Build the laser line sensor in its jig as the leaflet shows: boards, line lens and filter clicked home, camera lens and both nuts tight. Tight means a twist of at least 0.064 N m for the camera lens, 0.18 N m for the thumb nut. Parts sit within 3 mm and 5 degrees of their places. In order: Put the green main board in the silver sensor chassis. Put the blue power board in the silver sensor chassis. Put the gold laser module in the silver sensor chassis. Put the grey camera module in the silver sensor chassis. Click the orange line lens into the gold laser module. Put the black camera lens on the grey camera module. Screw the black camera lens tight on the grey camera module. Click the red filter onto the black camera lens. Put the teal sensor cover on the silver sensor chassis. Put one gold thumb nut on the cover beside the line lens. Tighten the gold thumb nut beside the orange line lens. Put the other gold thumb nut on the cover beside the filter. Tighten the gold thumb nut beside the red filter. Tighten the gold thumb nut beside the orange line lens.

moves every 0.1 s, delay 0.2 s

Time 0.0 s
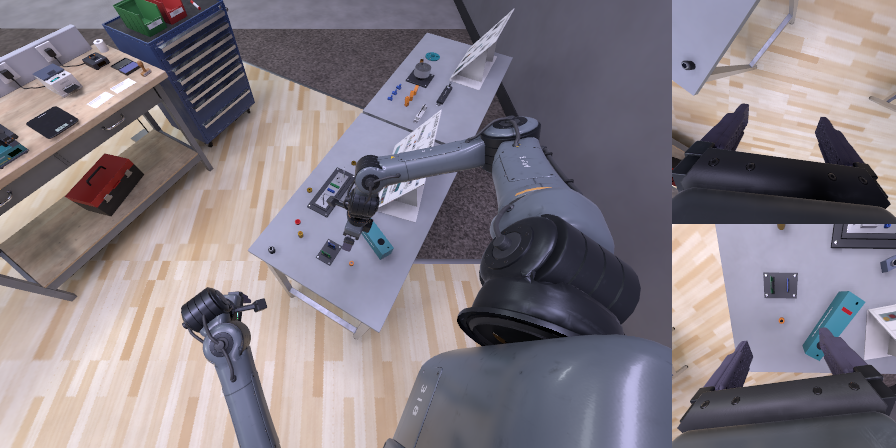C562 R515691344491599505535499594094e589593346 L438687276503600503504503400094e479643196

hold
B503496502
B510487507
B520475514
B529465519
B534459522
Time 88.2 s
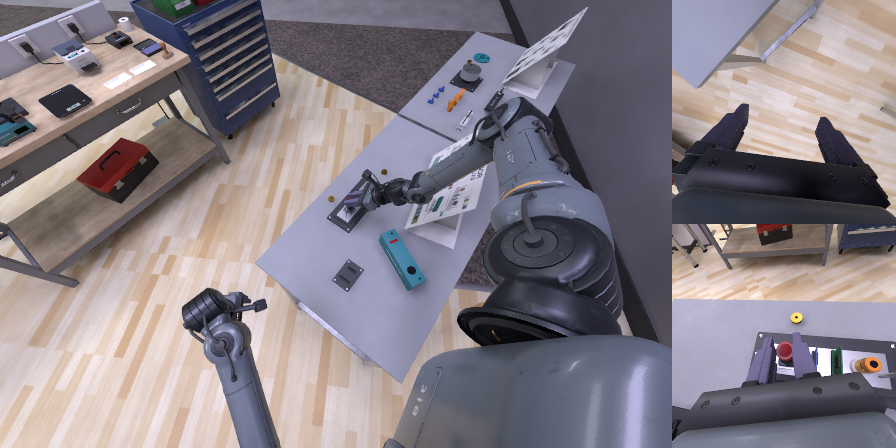C561 R510703386430565528538500593025e585588351 L436689276503600503506503400094e479645196

R500506499
R501506500e494503501
R502507499
R503510499
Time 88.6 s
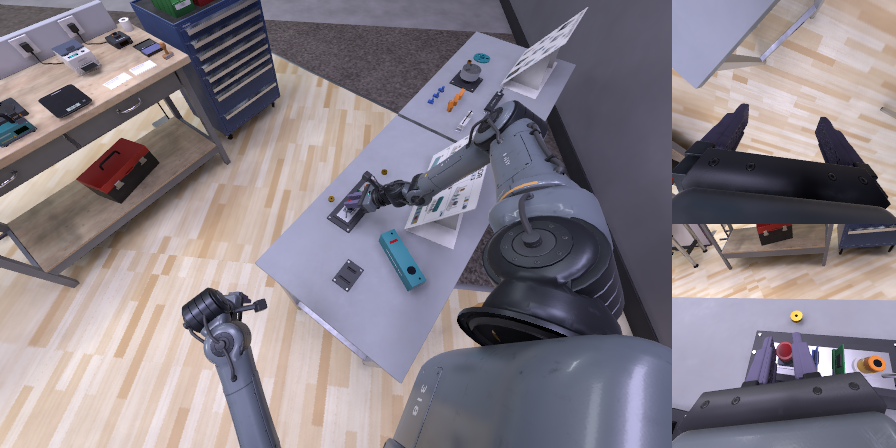C561 R510704386429565529538501593025e583589350 L436689276503600504506503400094e479645196

R504511498
R504512498
R501501499500500498500
hold
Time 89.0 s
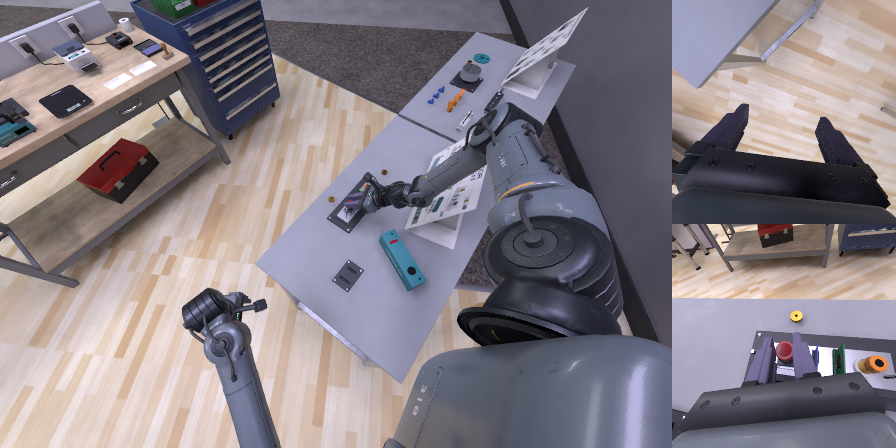C561 R510705386428563529538501593025e582590351 L436689276503600504506503400094e479645196

hold
R500501500
hold
hold
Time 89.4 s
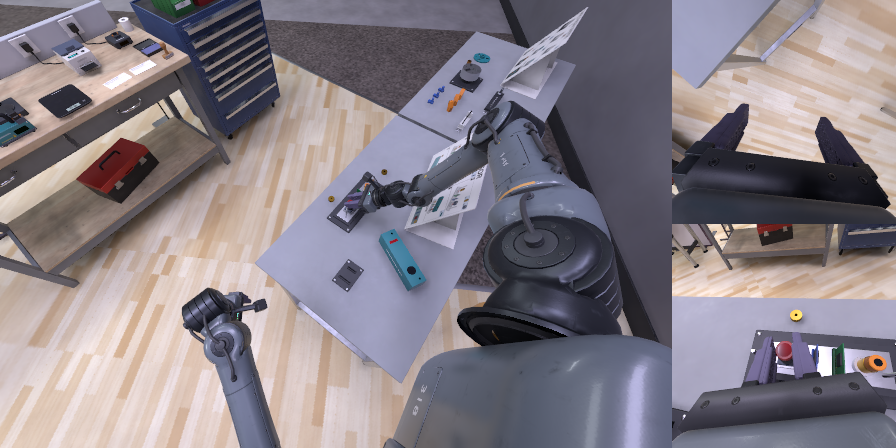C561 R510705386429565529538500593025e583590351 L436689276503600504506503400094e479645196

R501501499500500499500
R501502499
R501504499499500499500
R502506499
R503509498
R503511498500501498500
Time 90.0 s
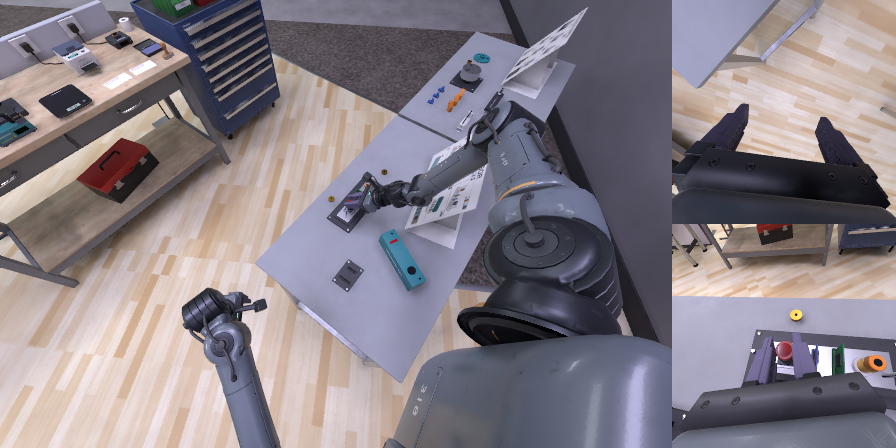C561 R510705386429565528537500593025e582590351 L436689276503600503506503400094e479645196

R504513497
R505516497
R500501499500500498500
hold
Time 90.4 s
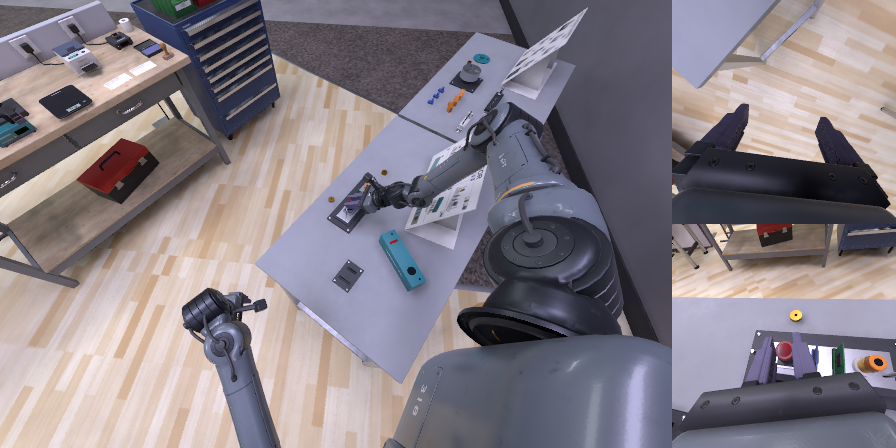C561 R510705386429564529538500593025e582591350 L436690276503600504506503400094e479645196

hold
R500501499
hold
hold
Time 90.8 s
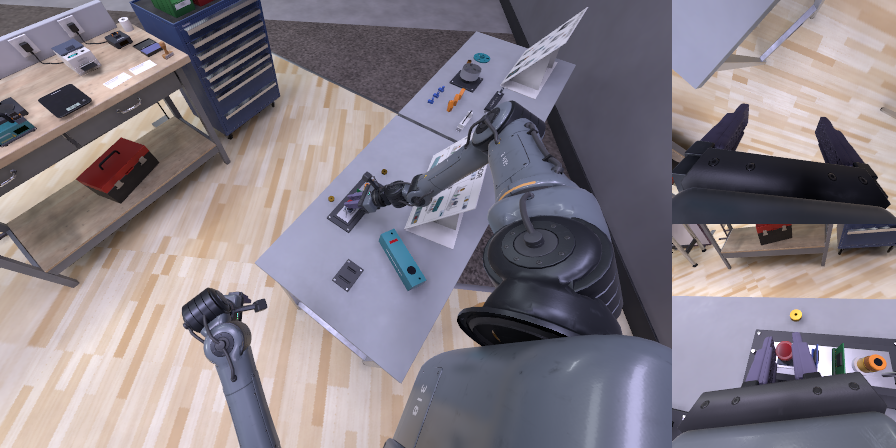C561 R510705386430565529538500593025e583590351 L436689276503600504506503400094e479645196

R501501500499500499510
R501501500499500499507
hold
hold
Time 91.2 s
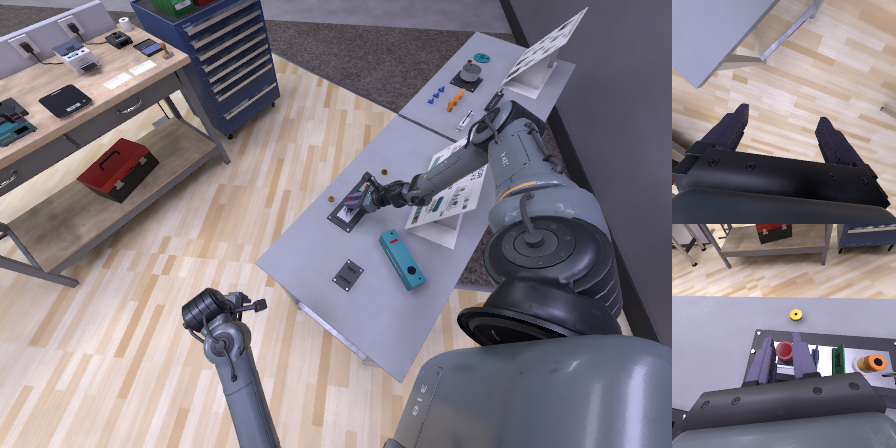C561 R510705386430565529538500593025e583589351 L436689276503600503506503400094e479645196

R499495499
R499485500
R502475499
R505467496
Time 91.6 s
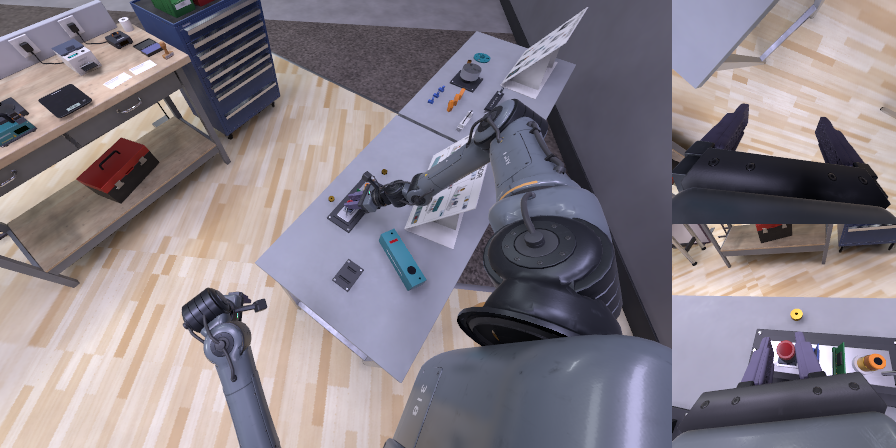C561 R510704385430566528538500593032e583589351 L436689276503600503506503400094e479645196

R513471485500501499540
R525485470499504499540
R534497460499511499540
R537503459498519498540
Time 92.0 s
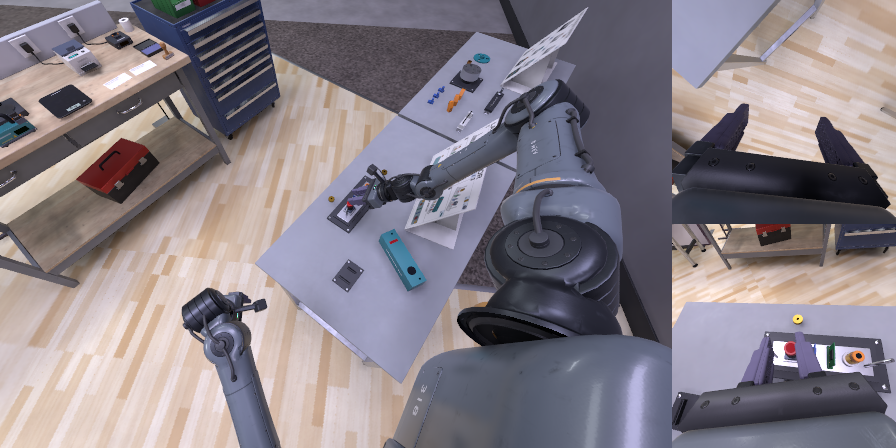C561 R515691381431566530540499592032e593579349 L436689276503600504506503400094e479645196

R537506461497523497536
R537507462497525496500
R537508461497526497500
R538510460497526497500
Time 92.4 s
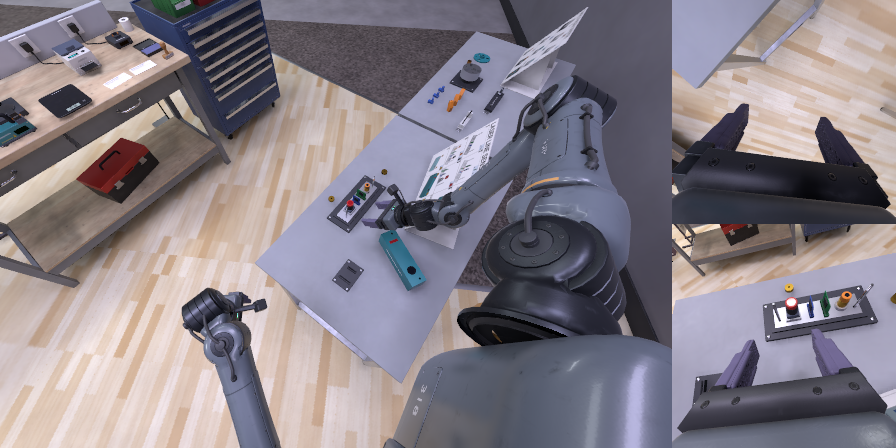C561 R531692363445570546564500576081e599575347 L436689276503600503506503400094e479645196

R537511460497523497500
R534512462497518498500
R527514470498512499500e492533494
R518515480e498527492
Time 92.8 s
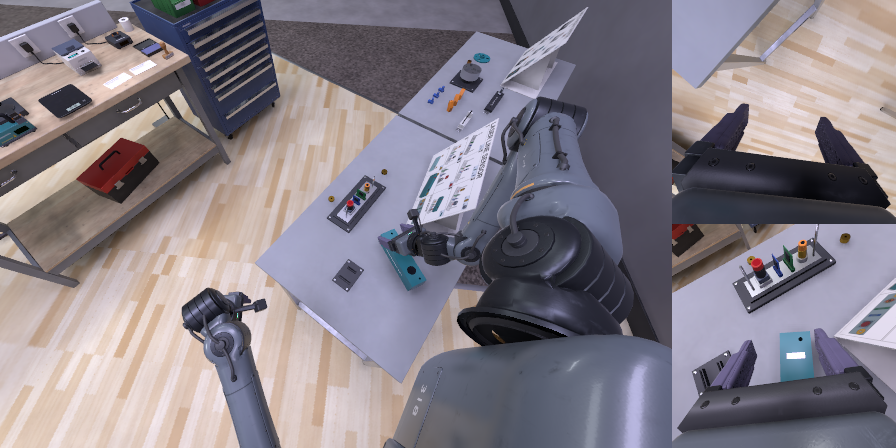C561 R548696346468575558587500548082e595584347 L436689276503600503506503400094e479645196

R509512489e499519493
R503506496e499509497
R500503500e499504498
R500501500
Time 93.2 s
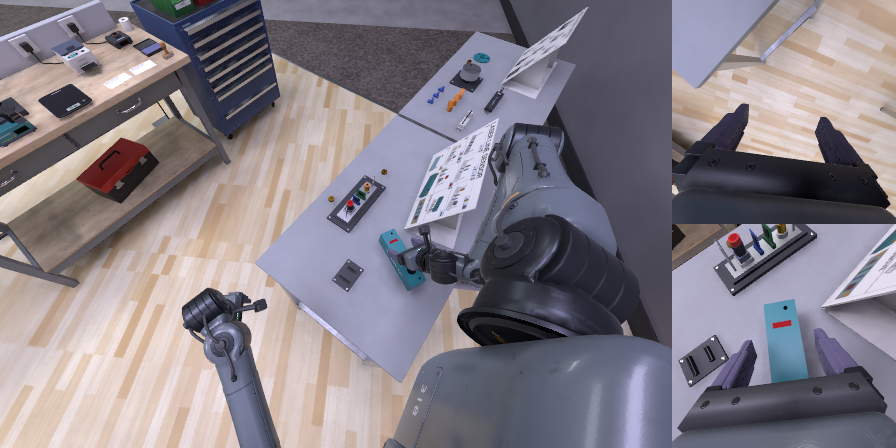C561 R555702338473576559591500542082e594595345 L436690276503600503506503400094e479645196

hold
hold
hold
R499508501501500501500
R498516501502501501500
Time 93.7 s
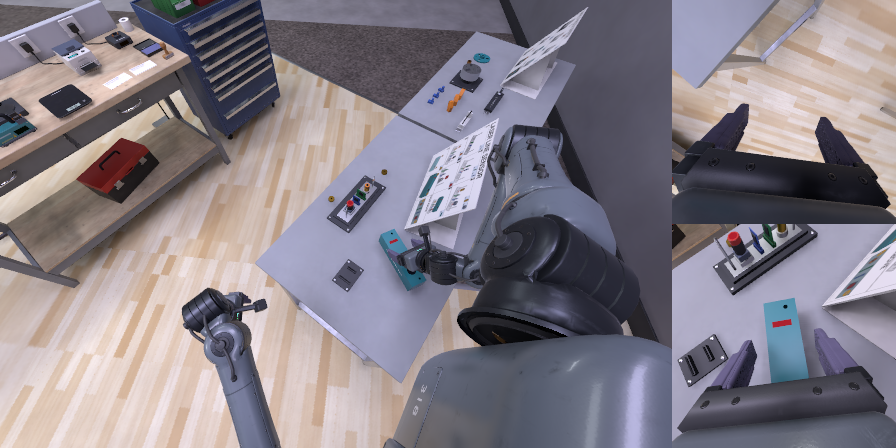C561 R555702338472576559591500542082e594595344 L436690276503600503506503400094e479645196

R498518500
R500516500500500500460
R501509501500500500460
R500502500500500500460
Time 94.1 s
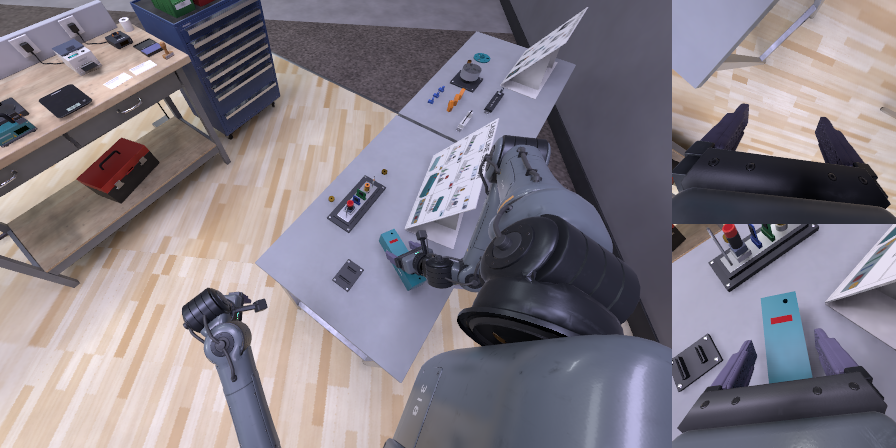C561 R554709338472574561591500541082e592601343 L436689276503600503506503400094e479645196

R500500499
R500500500500500500460
R500500500500500499460
R500499501500500499490
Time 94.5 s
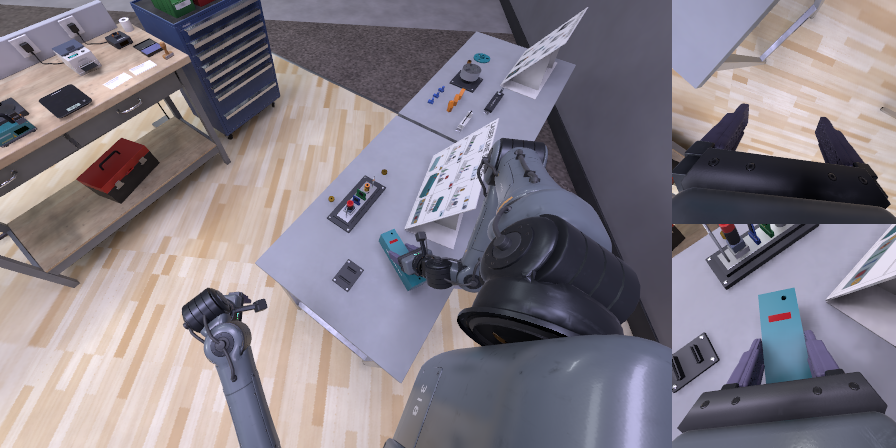C561 R554710338472574561591501541056e591602342 L436690276503600503506503400094e479645196

R498494505500502500490
R495487512500505500490
R489481523500509500500
R486478531500513500500
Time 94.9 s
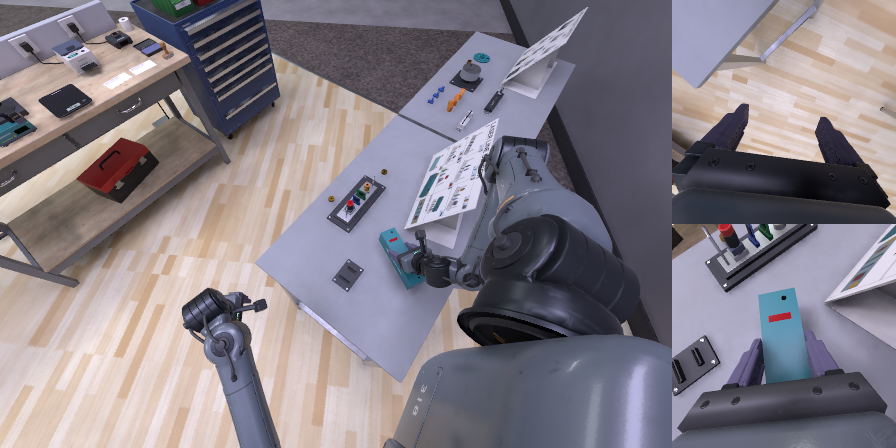C561 R554708340474575561592500539056e591601343 L436690276503600503506503400094e479645196

R486480531500515500500
R487484528500514500500
R488486525499513500500
R490486523499512500500
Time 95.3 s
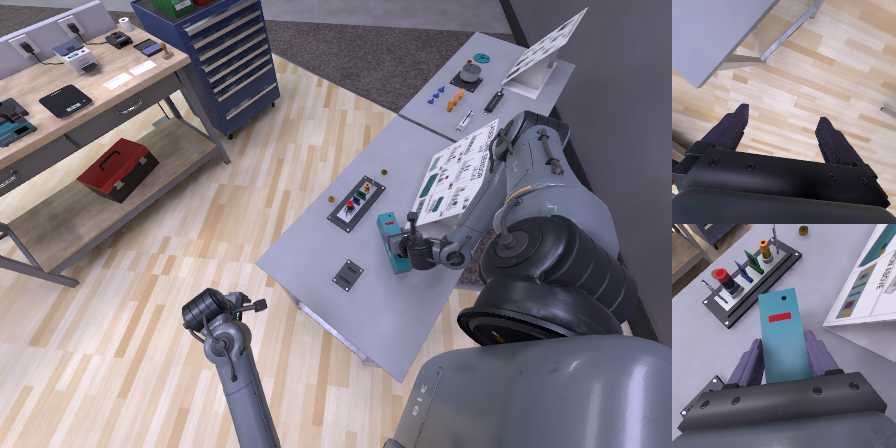C561 R548700352487574566598500520056e593591346 L436689276503600504506503400094e479645196

R492488520500510500500
R493491516500509500500
R494492515499509500500
R493491516499509500500
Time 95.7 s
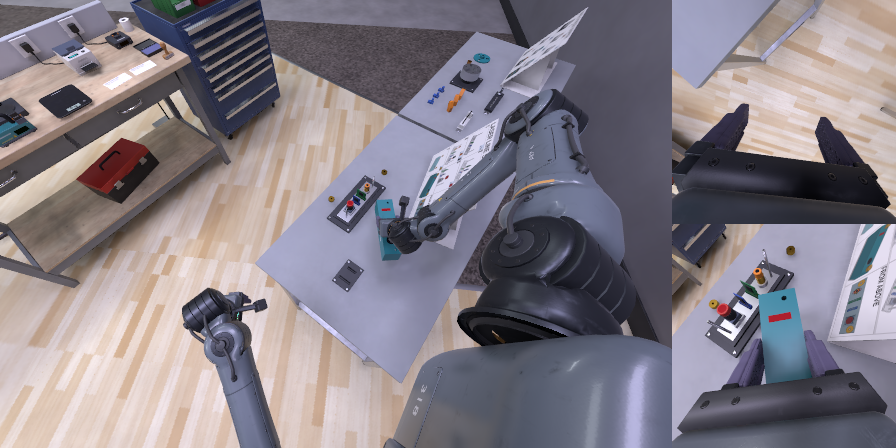C561 R543694362498574567600500503056e594582348 L436690276503600503506503400094e479645196

R494491517500509499500
R493491518500511499500
R491490521500513500500
R490489524500513500500
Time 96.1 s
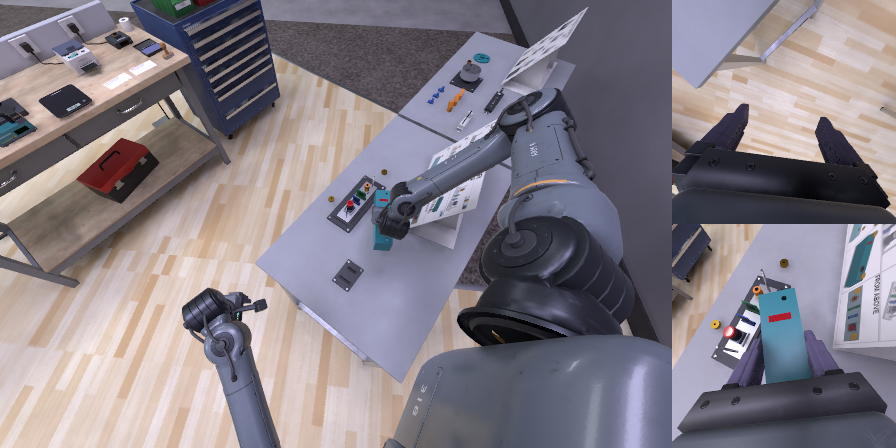C561 R540690370507574567599500490056e591582349 L436690276503600503506503400094e479645196

R490490523500513499500
R491491520500512499500
R492493517500510499500
R493494515500508500500
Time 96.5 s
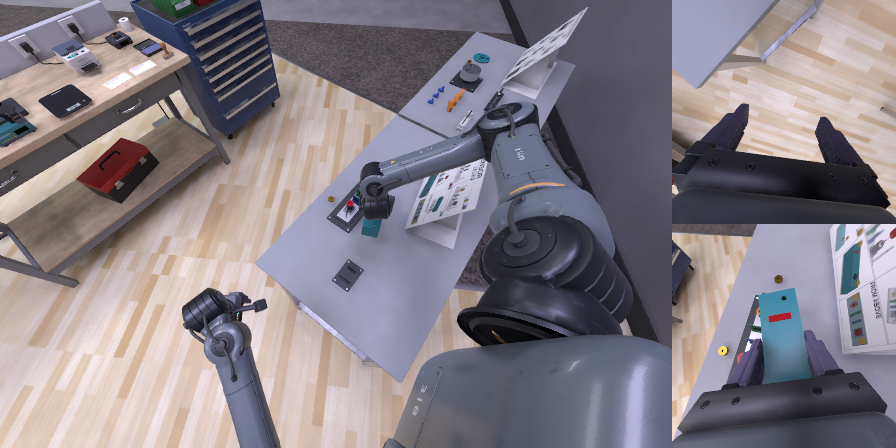C561 R535685380519574564596501471056e583589351 L436690276503600503506503400094e479645196

R492494514499508500500e482502504
R492494515499508500500e475491508
R490493519500509500500e470485510
R486491528500512500500e462485509
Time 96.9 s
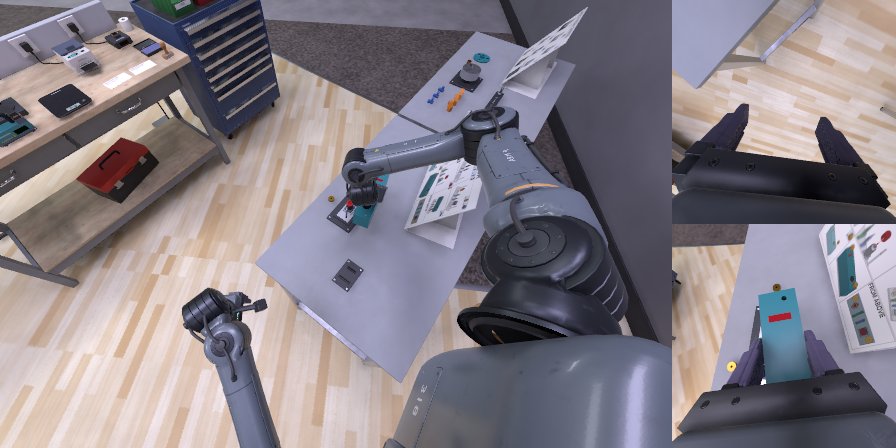C561 R532683386528575560591500458056e576592352 L436690276503600503506503400094e479645196

R484491533500514500500e459487507
R486497527501511500500e466494503
R491505517501506500500
R497507506500502500500
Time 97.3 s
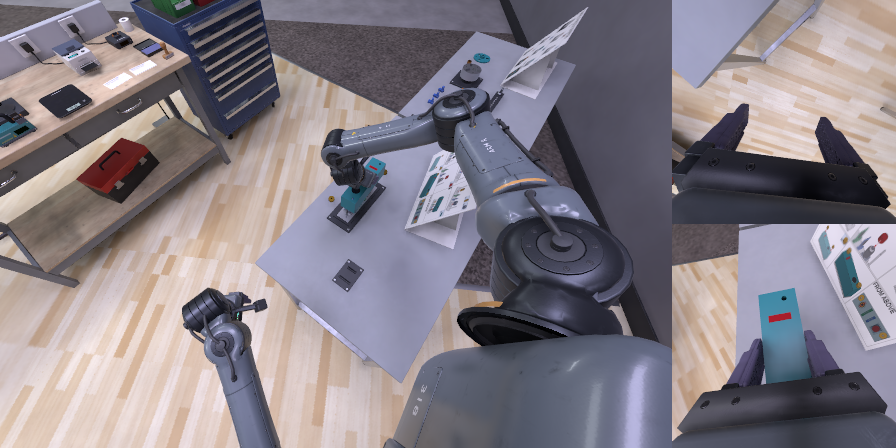C561 R526680399538575554582500442056e560586356 L436689276503600503506503400094e479645196

R500504501
R500501500
hold
hold
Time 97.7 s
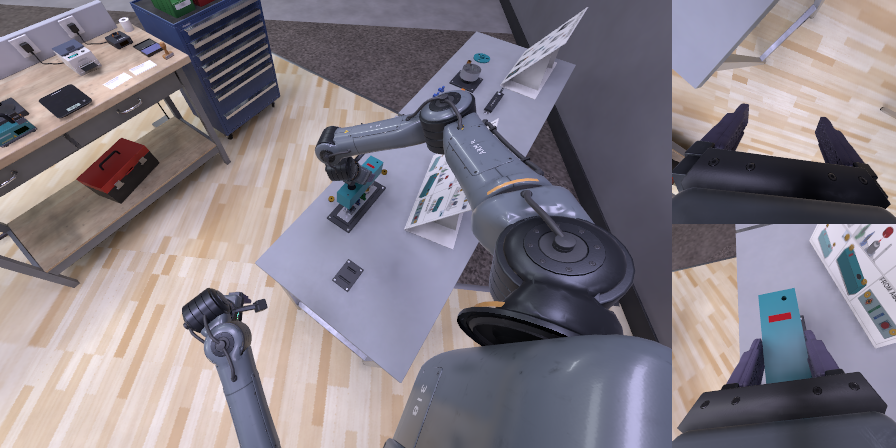C561 R525682401540574553580500439056e554587355 L436690276503600503506503400094e479645196

hold
R500509500
R500520501
R500526500
R500528499
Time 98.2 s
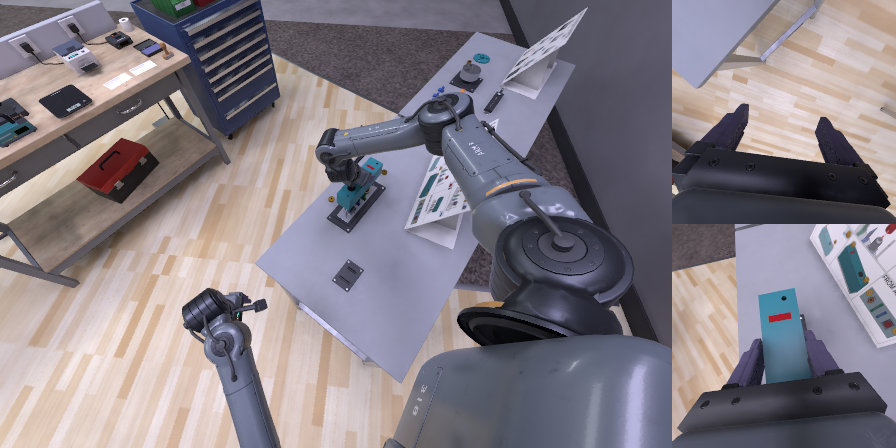C561 R525685402541574553579500439056e554588355 L436690276503600503506503400094e479645196

R500526500
R500523500
R499514500
R499505500
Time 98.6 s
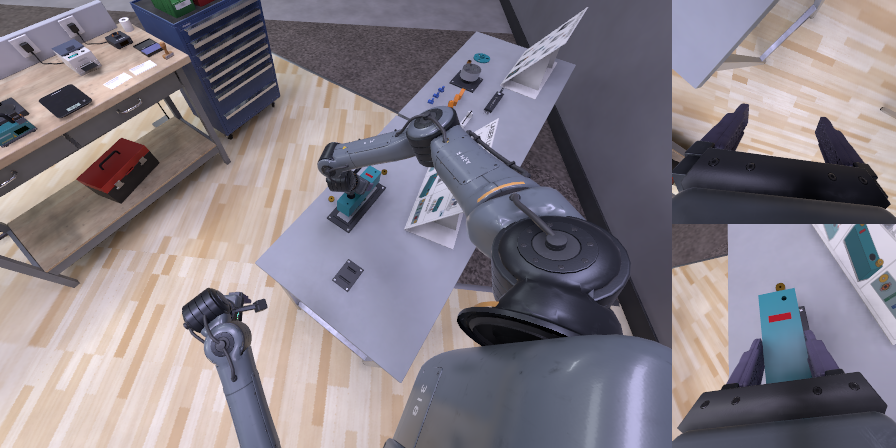C561 R525697402541574553580500439056e550594353 L436690276503600503506503400094e479645196

hold
hold
hold
R500501500499500500500
R499503499
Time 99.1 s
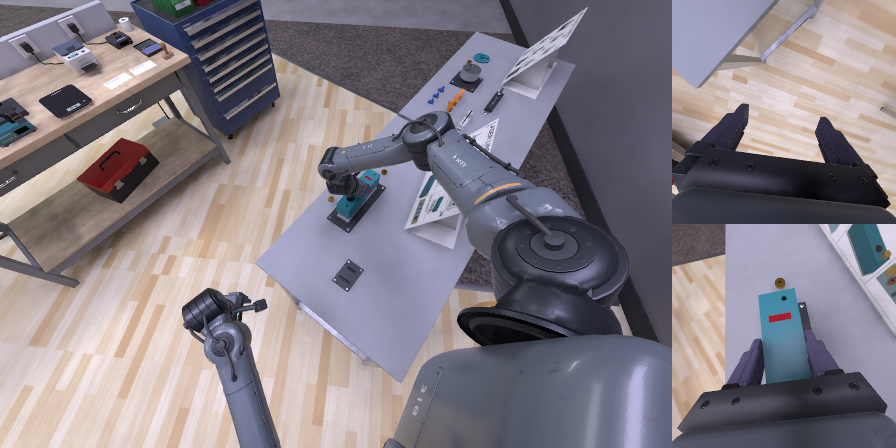C561 R525700402540574553580500440056e548596352 L436690276503600503506503400094e479645196

R499504499
R499505499
R500505500
R500505500
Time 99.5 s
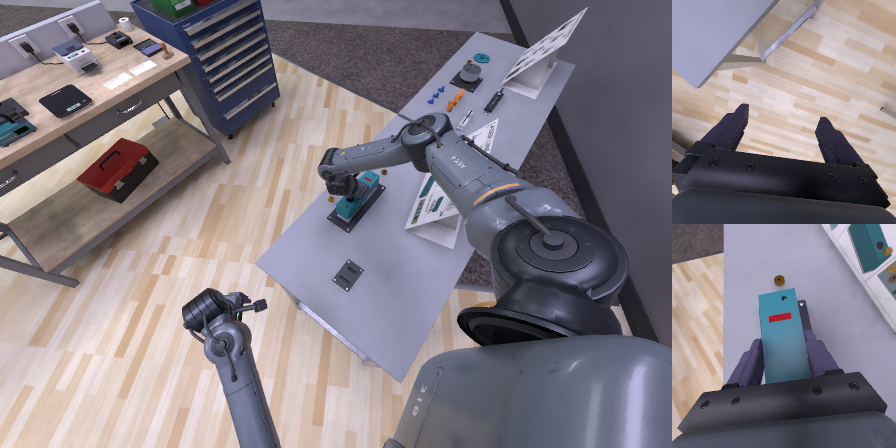C561 R524701401540575553580500440056e548597352 L436690276503600503506503400094e479645196

R500505500
R500505500
R500505500
R500504500
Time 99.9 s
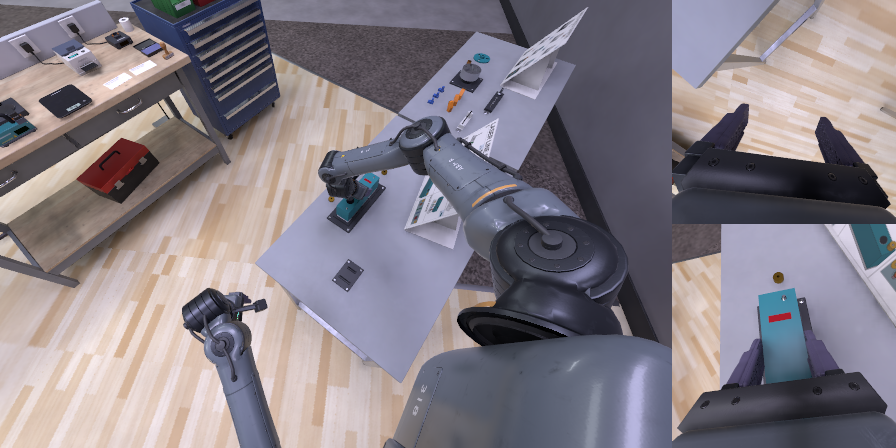C561 R524704401540575553580500439056e547599351 L436690276503600503506503400094e479645196

R500504500
R500505500
R500505500
R500500499500500500500
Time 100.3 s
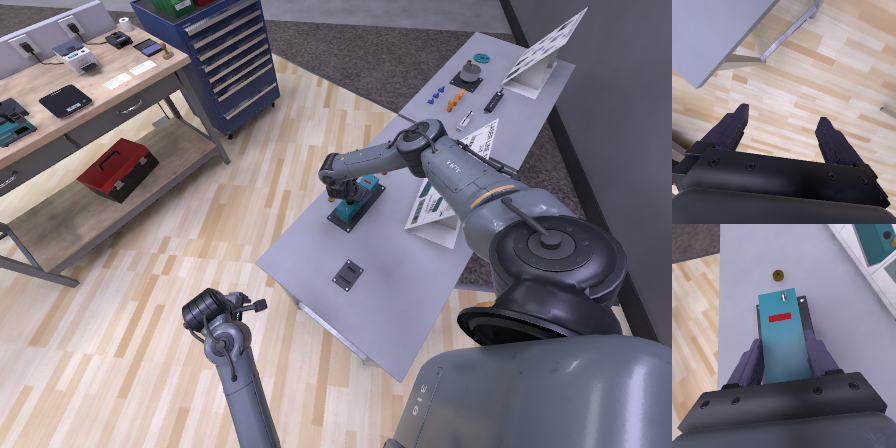C561 R524706401541574553580500439056e546600350 L436690276503600503506503400094e479645196

hold
R500500500499500500500
hold
hold
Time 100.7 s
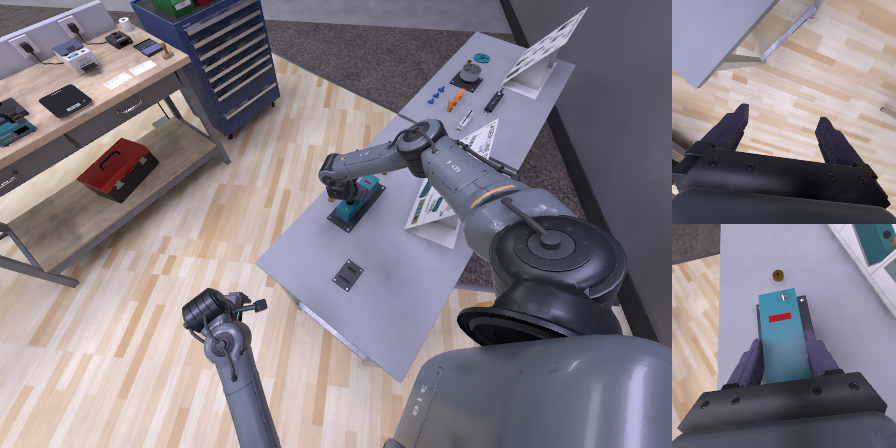C561 R524706401540574553580500439056e546600350 L436690276503600503506503400094e479645196

hold
R500500500499500501510
R500501500499500501507
hold
hold
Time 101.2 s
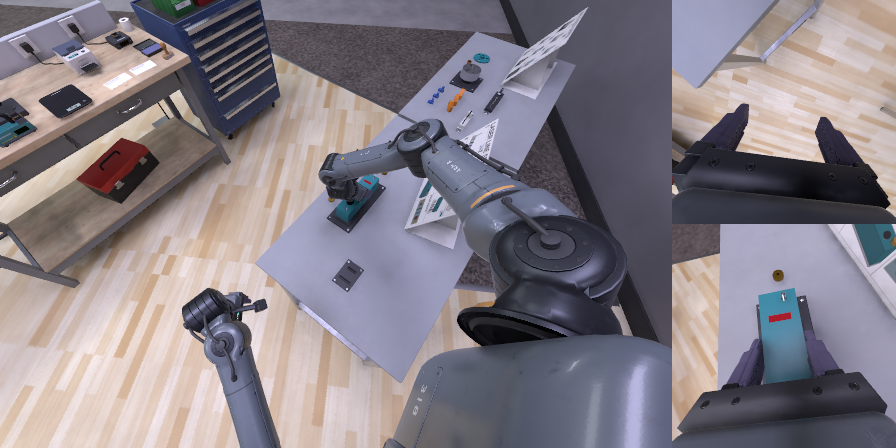C561 R525706401540575553580500439056e546600350 L436690276503600503506503400094e479645196

R500500500
R500492501
R500482501500499500500
R506472509501492499500
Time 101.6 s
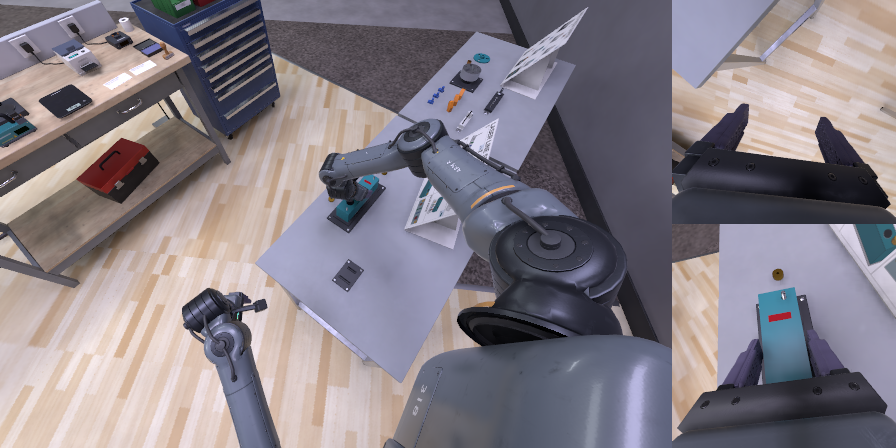C561 R524705401540575553580500439063e546600351 L436690276503600503506503400094e479645196

R514465520503484498500
R523469530504477498500
R527479535505473498489
R529488536506472498500
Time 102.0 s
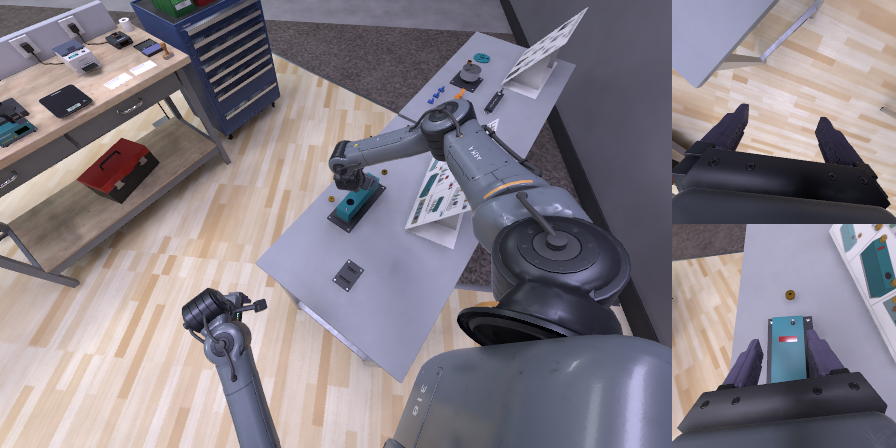C561 R528693407531573561589500454063e557591354 L436690276503600504506503400094e479645196

R528494535506473499500
R527498535505473500500
R527502536506473501500
R526504534506476501500
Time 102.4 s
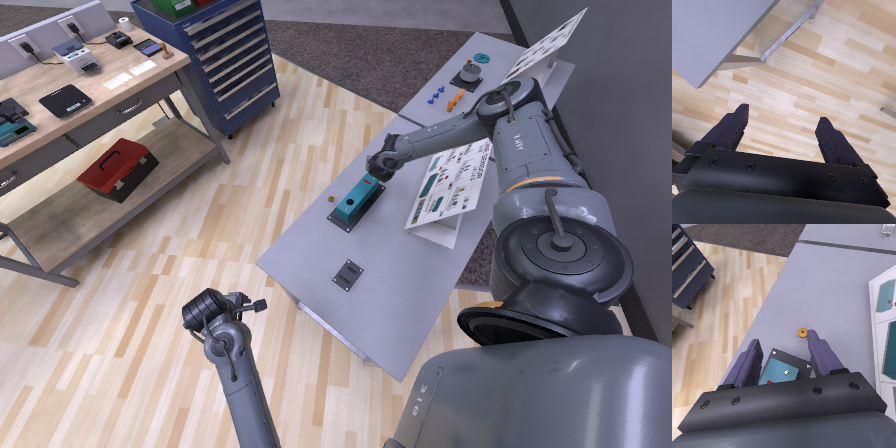C561 R541688423506567574600499493060e581580354 L436690276503600504506503400094e479645196

R520506527504482501500
R513506518503488501500
R506504509502494501500
R502502503
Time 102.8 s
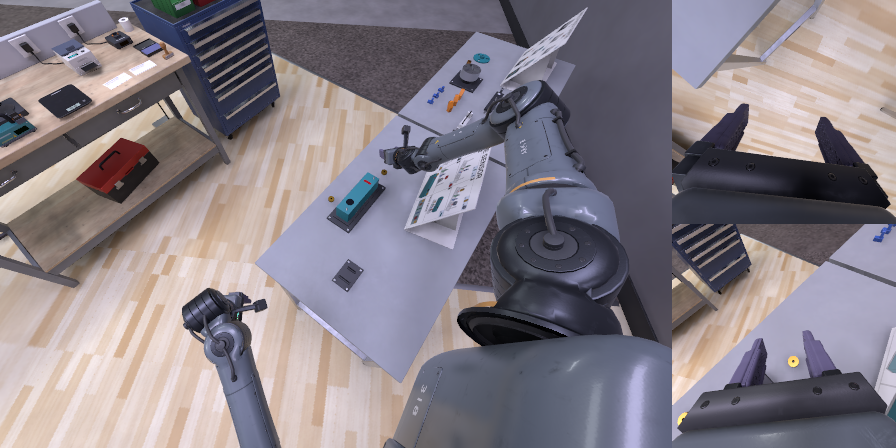C561 R551690436482562577597499523052e587580351 L436690276503600504506503400094e479645196

hold
hold
hold
R500504500e500504500 L500504500e500504500
R500511500e500512500 L500511500e500511500
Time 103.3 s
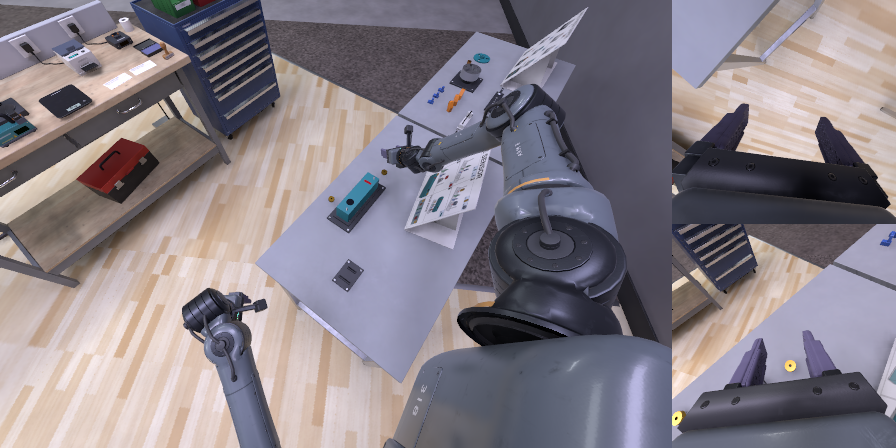C561 R552691438479561577596500527052e586582351 L436690276503600503506503400094e479645196

R500519500e500519500 L500519500e500518500
R500525500e498524500 L500524500e501521500
R500526500e496525501 L500526500e501521500
R500523500e498522500 L500523500e501520500
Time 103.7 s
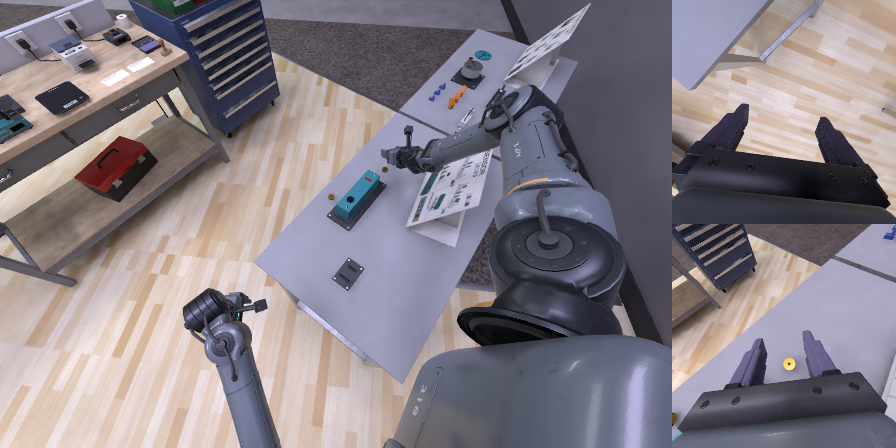C562 R556693434480561577597500526052e589583348 L438693273503600503505503400094e481646194

R499518500e501519500 L500519500e500520500
R500519500e501519500 L500518500e500520500
R500519500e501519500 L500519500e499520500
R500515500e504516499 L500515499e499520500
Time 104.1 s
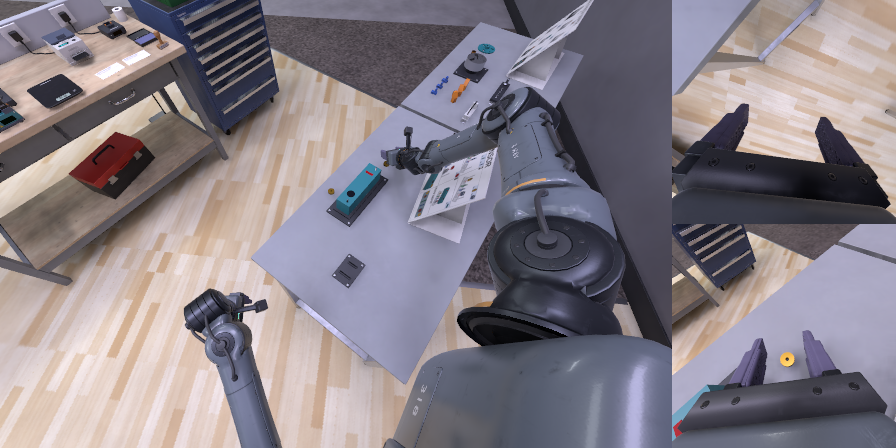C562 R554694435480560577597500525052e586584348 L436693274503600503504503400094e478646194

R500506500 Le499513500
hold
L500500501
hold
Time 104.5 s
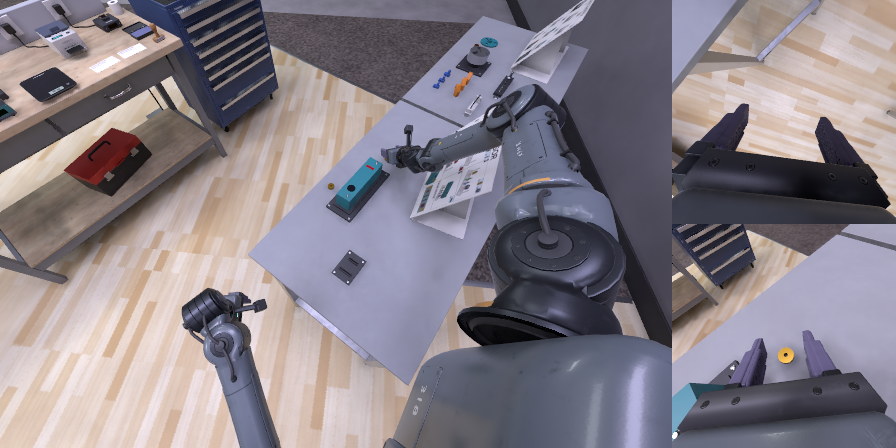C562 R551693436480560577597500526052e585585350 L434692275503600503505503400094e477648196

hold
R499509500500499500500
R498517501
R498519500501500501500
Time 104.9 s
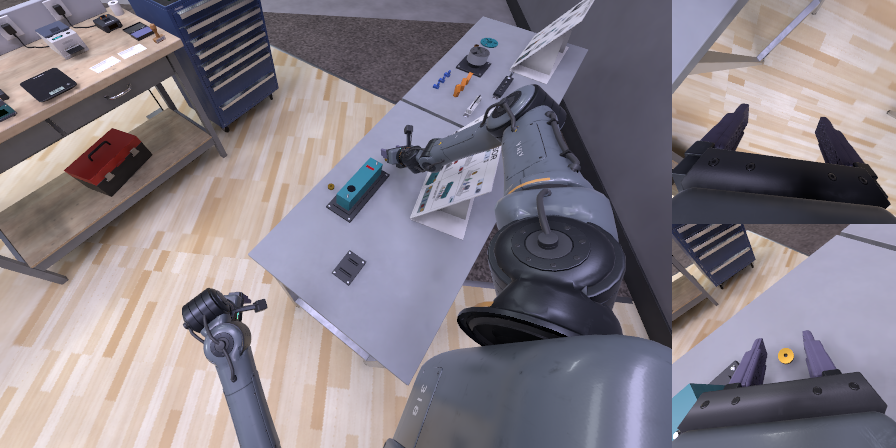C562 R551694436479560577597500526052e585585350 L434693275503600503505503400094e477648196

R499516500
R500510500500500500500
hold
hold
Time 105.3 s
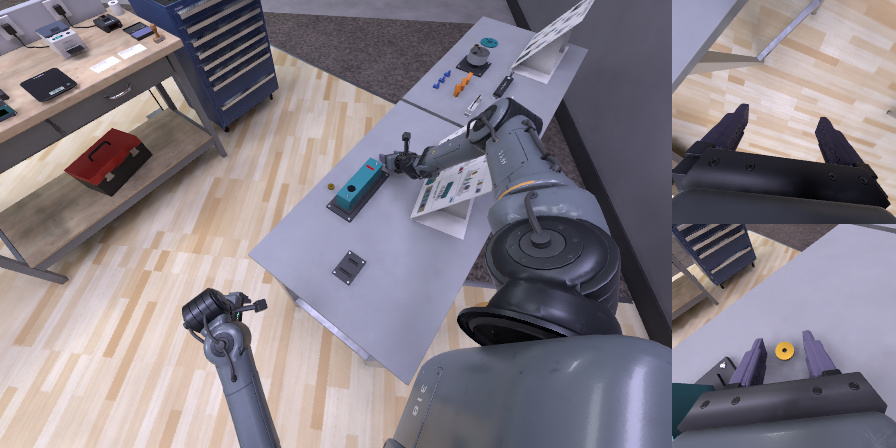C562 R550702436478560577596500527052e580592350 L434693275503600503505503400094e477648196

R500500500500500500460
R500500500500500500460
R500500500500500500460
R500500500500500500460
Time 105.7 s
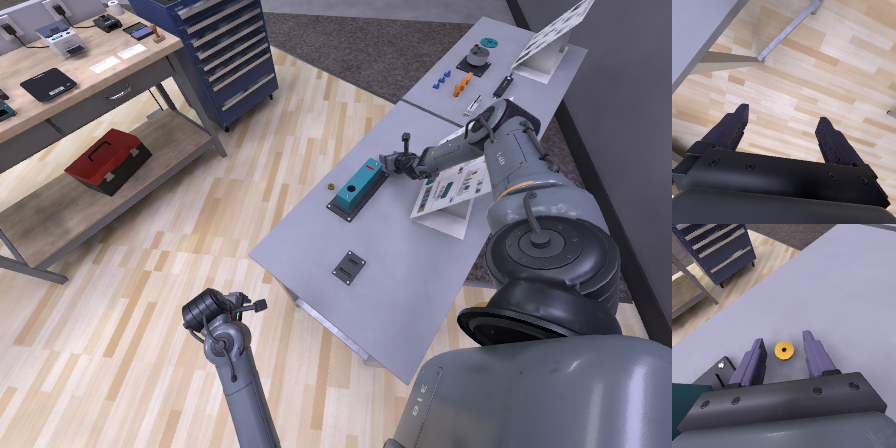C562 R550702437479560577596500527052e579592350 L434693275503600503505503400094e477648196

R500500500500500500465
hold
R500498500
R500490500
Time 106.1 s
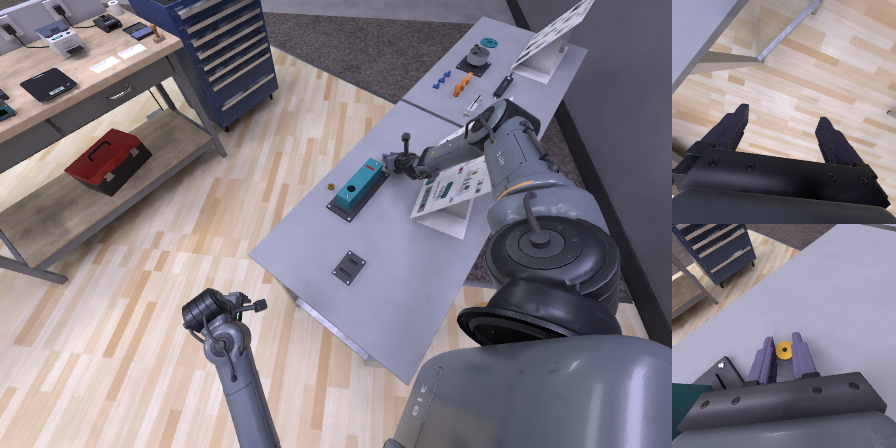C562 R550702437479560577596500527024e579592350 L434693275503600503505503400094e477648196

R500480500
R501468501
R500459500
R495453493
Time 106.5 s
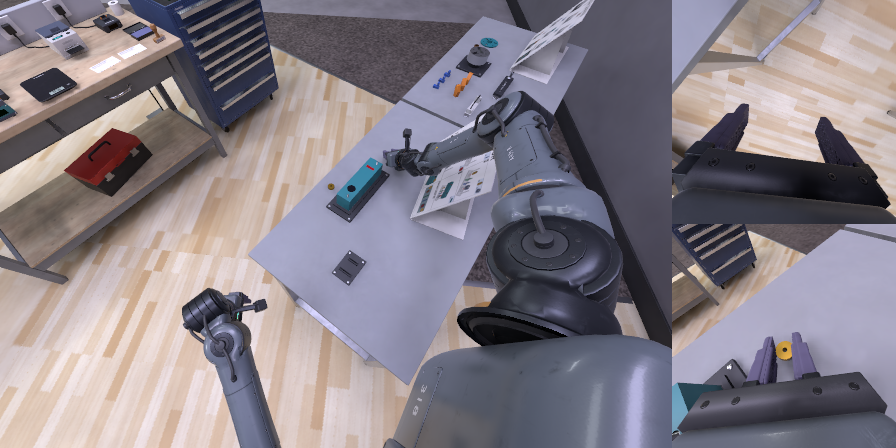C562 R550695436479560577596500526024e582588350 L434693275503600503505503400094e477648196

R489452484
R481460473
R475473464
R472490461
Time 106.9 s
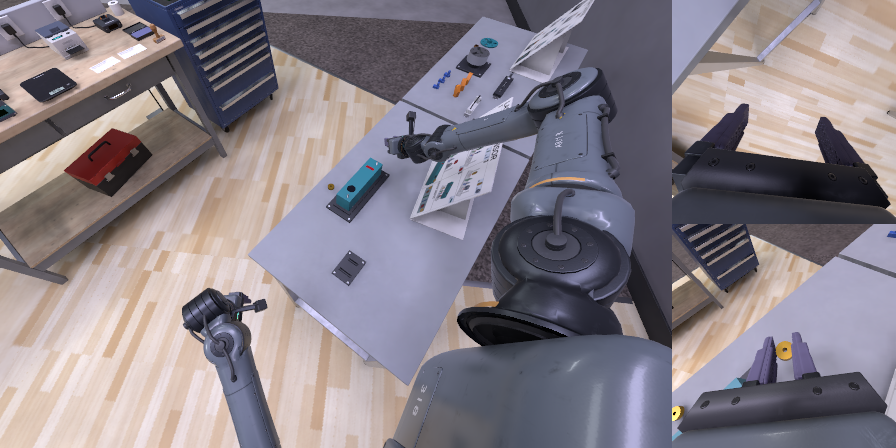C562 R547675431479560577597500526024e597575345 L434693275503600503505503400094e477648195

R474504464
R483514475
R491518487
R496514495
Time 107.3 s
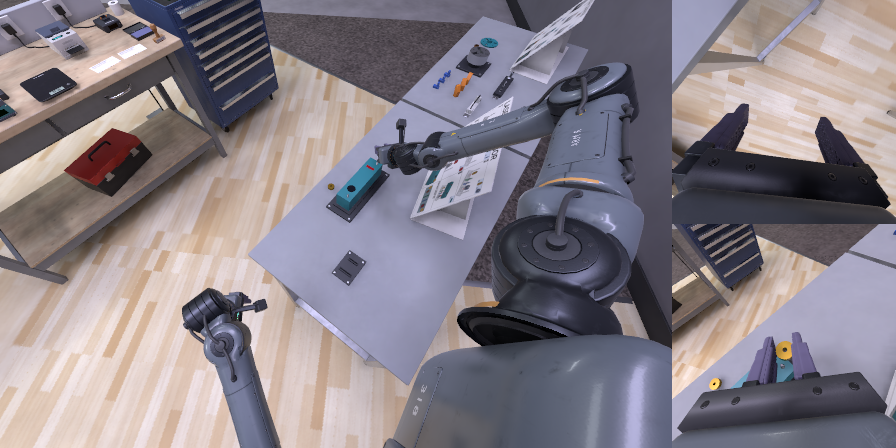C562 R536672416479560577596500526024e601572343 L434693275503600503505503400094e477648196

R499506499
hold
R501500500
hold
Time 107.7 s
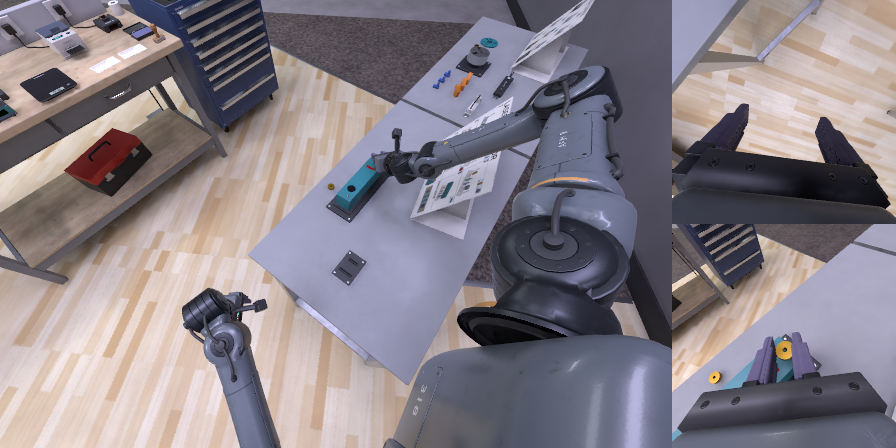C562 R535677413479560577596500526024e598574345 L434693275503600503505503400094e477648196

hold
R500500500
R500502500500501500500
R499504500
R499505500
R500505500
R500506500
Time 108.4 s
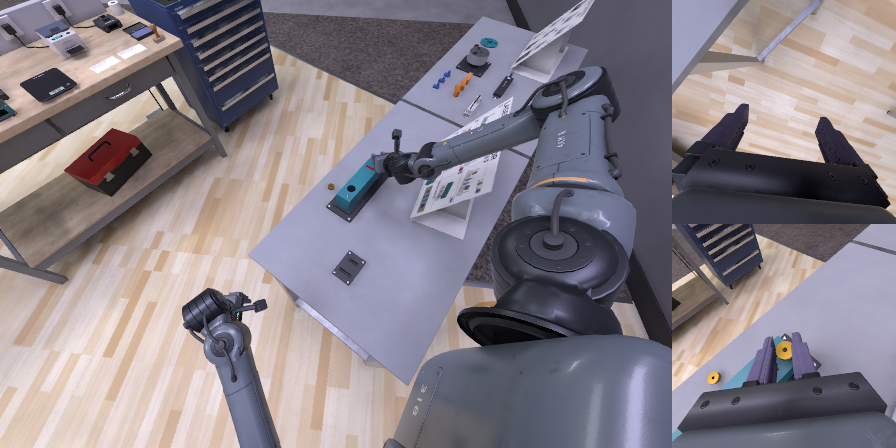C562 R535678413479560577597500526024e597575345 L434693275503600503505503400094e477648196

R500506500
R500505500
R500505499
R500505499
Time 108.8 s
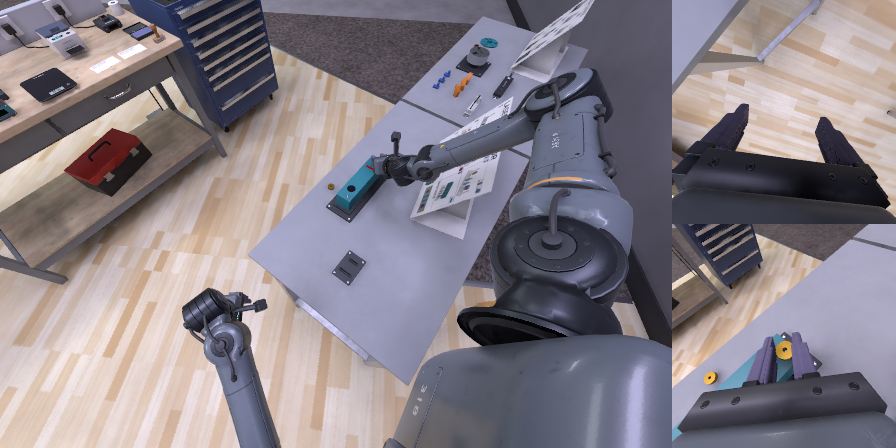C562 R535680414479560577597500526024e596576346 L434693275503600503505503400094e477648196

R499505499
R499506499
R500500499
hold
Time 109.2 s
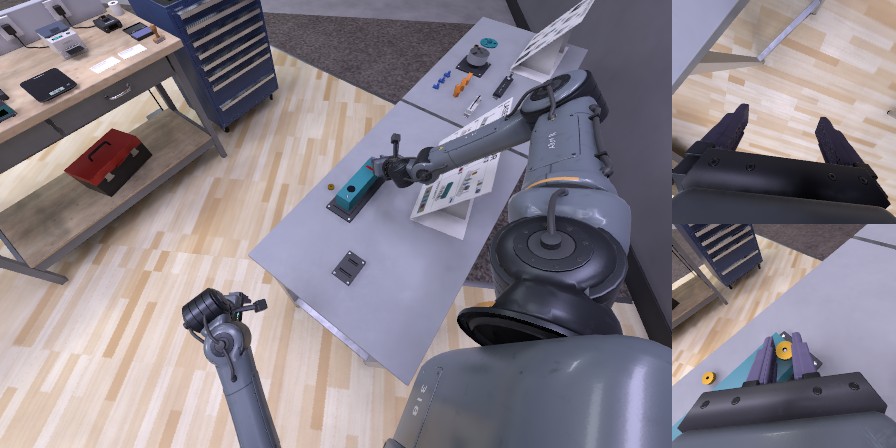C562 R535681414479559578597500525024e595577346 L434693275503600503505503400094e477648195

hold
hold
hold
hold
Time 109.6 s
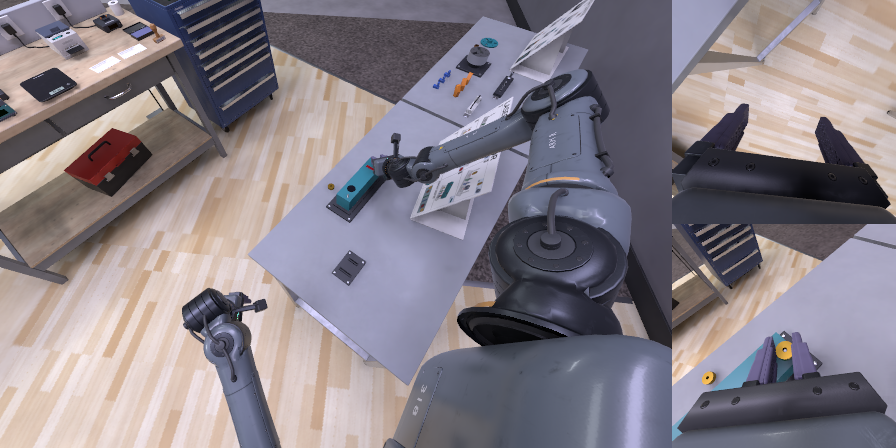C562 R535681414479560578597500525024e595576346 L434693275503600503505503400094e477648195

R499500499500500499517
hold
hold
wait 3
R500500500
